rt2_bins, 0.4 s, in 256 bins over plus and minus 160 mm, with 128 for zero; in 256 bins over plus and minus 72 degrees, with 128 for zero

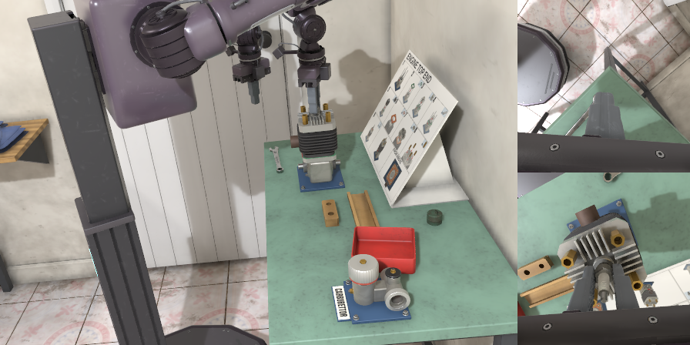R 469 12 213, 0 0 -100, 68 73 0, 20. L 427 322 151, 0 0 -100, 97 25 0, 0. Base. Camera -166 -1191 755, 31 83 -47, 91 -41 -11

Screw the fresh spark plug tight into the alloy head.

0 128 128 128 128 128 37 255 128 128 128 128 128 128 254 128 128 128
